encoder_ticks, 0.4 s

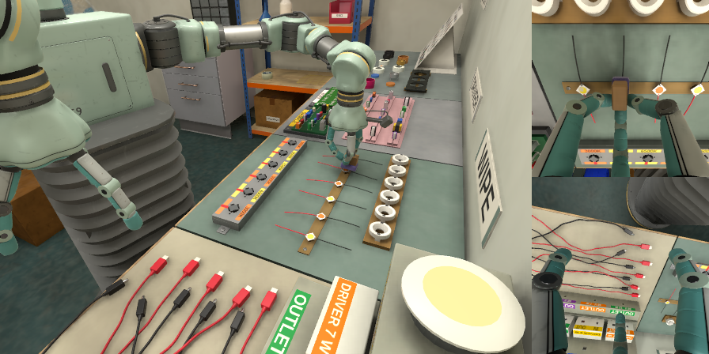R joints 100 34 -79 112 -122 128 125, 434 -132 223, 0 0 -100, 0 100 0, 142, tips 0 -82 147, 71 41 147, -71 41 147. L joints 85 70 -92 96 -124 101 -46, 456 458 50, 0 0 -100, 76 -65 0, 10, tips 0 16 146, 14 -10 146, -5 -3 142. Torso joints 309. Base. Camera 837 -156 470, -62 55 -56, 69 72 -6
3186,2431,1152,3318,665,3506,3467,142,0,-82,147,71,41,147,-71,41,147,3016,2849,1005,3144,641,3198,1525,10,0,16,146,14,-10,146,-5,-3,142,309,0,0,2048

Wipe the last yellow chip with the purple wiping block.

3186,2431,1153,3318,665,3506,3467,142,0,-82,147,71,41,147,-71,41,147,3044,2931,1002,3145,643,3226,1432,0,1,-1,137,-1,10,133,-5,-2,142,309,0,0,2048
